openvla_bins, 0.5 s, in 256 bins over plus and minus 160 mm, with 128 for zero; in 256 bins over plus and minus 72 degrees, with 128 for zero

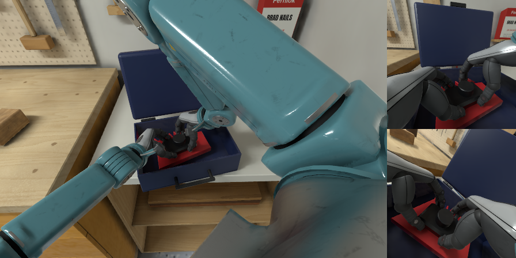R -27 37 643, -18 76 62, -48 -62 62, 53, tips 15 13 124, 21 81 125, 4 81 125. L -75 55 624, 61 29 74, 39 70 -60, 54, tips 15 -13 124, 22 -82 126, 4 -80 125. Camera 1536, 0 -73 -69

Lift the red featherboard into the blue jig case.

128 140 140 128 128 128 102 128 128 128 128 128 128 128 128 128 127 140 140 128 128 128 103 128 128 128 128 128 128 128 128 128
